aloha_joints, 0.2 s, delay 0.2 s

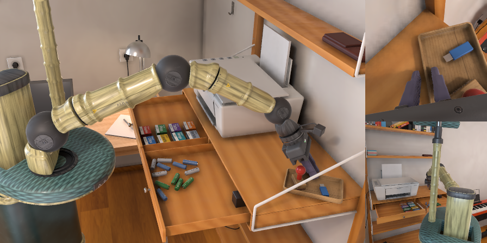R joints -38 60 -7 58 -14 30 35, 720 391 1078, 56 12 -82, 20 -98 0, 20. Torso joints 801. Camera 885 -619 1798, -45 74 -50, 85 52 0
[-0.655, 1.045, -0.127, 1.019, -0.252, 0.530, 0.606, 0.18, 0.801]

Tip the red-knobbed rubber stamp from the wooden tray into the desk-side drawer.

[-0.657, 1.043, -0.128, 1.023, -0.252, 0.528, 0.607, 0.00, 0.801]
